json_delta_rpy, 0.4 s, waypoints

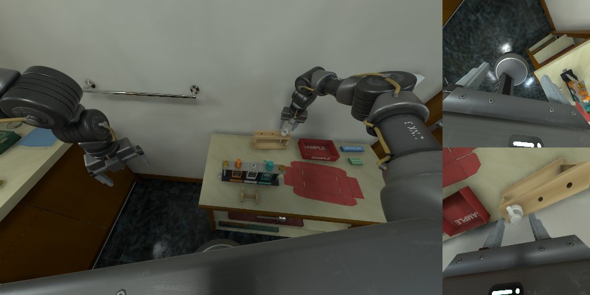R 657 -442 972, 11 -5 -99, 39 92 0, 52. L 400 261 1103, 0 0 -100, 47 -88 0, 110. Camera 124 -10 1537, 61 -8 -79, -13 -99 0

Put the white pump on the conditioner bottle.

{"right": {"position": {"x": 0.1, "y": 1.1, "z": -35.5}, "rotation": {"roll": 0.0, "pitch": 0.0, "yaw": -0.2}, "grip": 0.44}, "left": {"position": {"x": 0.5, "y": 0.2, "z": -0.2}}}
